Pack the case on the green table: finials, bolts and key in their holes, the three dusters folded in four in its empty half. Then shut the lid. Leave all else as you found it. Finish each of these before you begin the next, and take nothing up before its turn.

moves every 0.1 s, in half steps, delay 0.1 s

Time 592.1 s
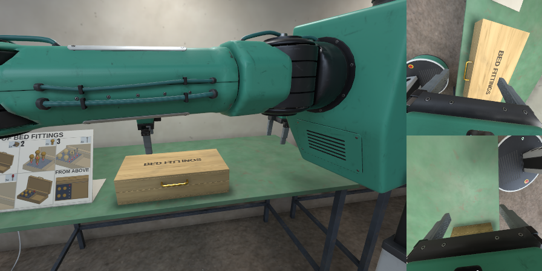C518 R577573461490599498517500401110e670494486 L454558413496597526484474595110e439503308

hold
hold
hold
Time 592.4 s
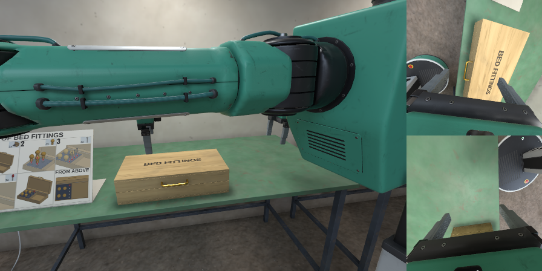C518 R577573461490599498517500401110e670494486 L454558413496596526484474595110e439503308

done
